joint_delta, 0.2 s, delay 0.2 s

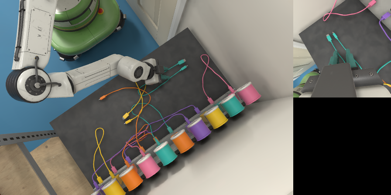R joints 47 92 -136 126 21 -24 57, 756 137 64, 27 53 -80, 89 -45 0, 26. Torso joints 440. Base. Camera 877 -49 1124, -8 6 -100, 58 81 0

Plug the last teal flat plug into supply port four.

R381512477430534612426500 B500500500
